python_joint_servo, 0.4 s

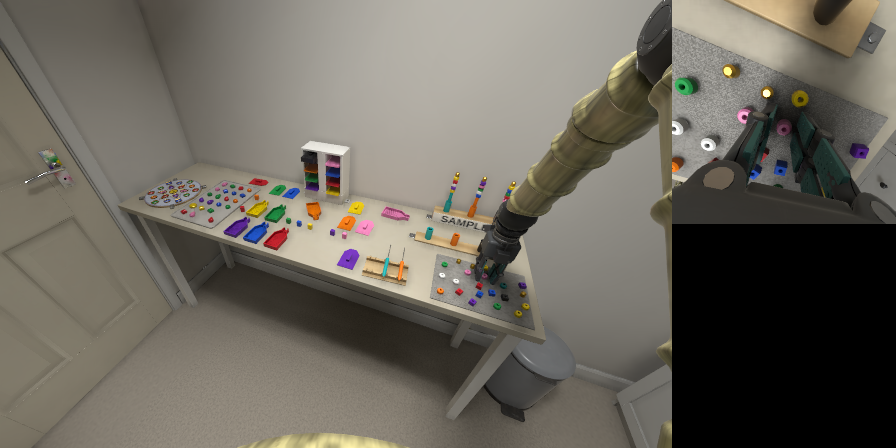R joints 131 8 -10 100 4 -30 -7, 749 -373 825, 1 0 -100, -16 -99 0, 30. Torso joints 594. Camera 136 11 1455, 78 11 -62, 14 -99 0
arm.servo_j([2.287, 0.142, -0.167, 1.747, 0.070, -0.526, -0.114])
arm.gripper.move(0.030)
torso.move(0.594)

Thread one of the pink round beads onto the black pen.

arm.servo_j([2.286, 0.149, -0.163, 1.745, 0.071, -0.529, -0.118])
arm.gripper.move(0.000)
